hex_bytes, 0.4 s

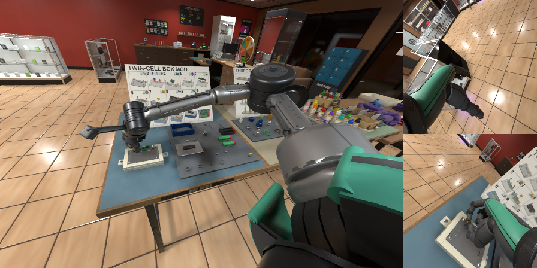R -220 363 375, -3 100 4, -56 -6 83, 0, tips 12 37 107, 25 53 108, 7 44 73, -10 41 65, -22 40 59. L -543 101 -4, 0 100 0, 95 0 -31, 96, tips 15 12 123, 21 -106 124, 4 -106 125, -13 -107 122, -28 -104 102. Base. Head -40 30. Camera 398, 5 59 81, 100 -9 0

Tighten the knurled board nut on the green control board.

800800800800800800FFF8308017F67E1803805800800800800800800800800800800800800800800800000800800800800800800800800800800800800800800800800800800800800
